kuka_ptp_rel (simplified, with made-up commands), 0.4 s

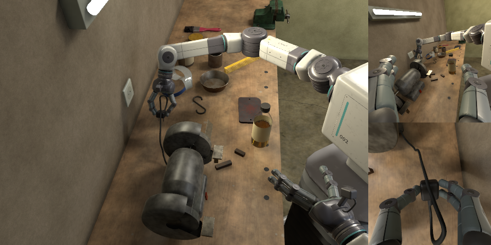R joints 64 83 -59 70 -70 74 -159, 561 -580 124, 35 32 -88, 77 -63 8, 34, tips 0 -26 145, 12 25 147, -12 25 147. L joints 42 22 -11 110 -70 80 -145, 424 49 383, -11 -99 -7, -95 13 -29, 126, tips 0 75 145, 12 -74 147, -12 -74 147. Torso joints 292. Camera 823 328 1016, -26 -65 -72, -90 43 -6

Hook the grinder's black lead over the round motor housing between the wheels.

R: PTP_REL {A1 1.90, A2 -1.24, A3 0.86, A4 1.20, A5 -2.65, A6 1.13, A7 6.19}
R: GRIP(19.4)
L: PTP_REL {A1 -0.02, A2 0.01, A3 0.03, A4 -0.05, A5 0.04, A6 0.03, A7 -0.05}
